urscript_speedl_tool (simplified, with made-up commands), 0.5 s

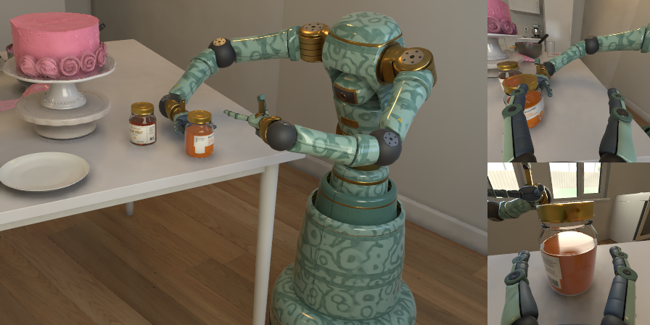R -94 621 1513, 45 0 -89, -89 0 -45, 83, tips 0 -49 97, 0 50 96. L 30 547 1469, -45 0 89, 89 0 45, 83, tips 0 50 97, 0 -50 97. Camera 1438, 2 42 91, 100 -5 0

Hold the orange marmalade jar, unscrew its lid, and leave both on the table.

right: speedl(in_tool([0.000, -0.001, 0.062, 0.00, 0.00, 0.00]), a=5)
right: rq_move(0)
right: set_thumb([0.000, 0.000, 0.000])
right: set_index([0.000, 0.000, 0.000])
left: speedl(in_tool([0.000, 0.000, 0.000, 0.00, 0.00, 0.00]), a=5)
left: rq_move(0)
left: set_thumb([0.000, 0.000, 0.000])
left: set_index([0.000, 0.000, 0.000])
